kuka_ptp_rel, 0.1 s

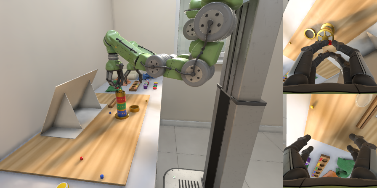R joints 20 -13 82 44 62 -150 16, 485 -345 949, 0 0 -100, 90 43 0, 100, tips 19 -58 146, 18 59 147, -18 58 147, -18 -58 147. L joints -28 13 68 37 107 163 -1, 521 -35 1007, 0 0 -100, 71 70 0, 7, tips 19 12 147, 18 -11 147, -18 -6 145, -18 6 145. Torso joints 717. Base. Camera 238 777 1260, 15 -93 -34, -99 -16 -2

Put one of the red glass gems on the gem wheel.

R: GRIP(100.5)
L: PTP_REL {A1 0.17, A2 -0.30, A3 -0.98, A4 1.15, A5 0.46, A6 -0.49, A7 0.29}
L: GRIP(0.0)
